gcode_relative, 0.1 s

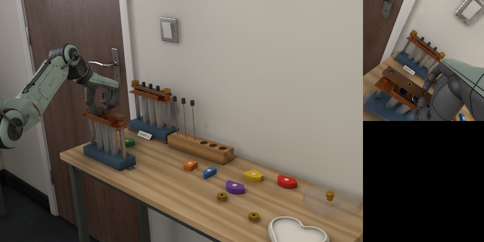R 610 315 170, 5 2 -100, 99 13 5, 7, tips 23 37 128, 25 73 131, 8 54 75, -13 52 68. Base. Camera -97 -1155 749, 53 77 -36, 81 -58 -5

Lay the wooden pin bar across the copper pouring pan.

G91 G1 X0.0 Y0.0 Z0.0 A0.0 B0.0 C0.0 S0.0
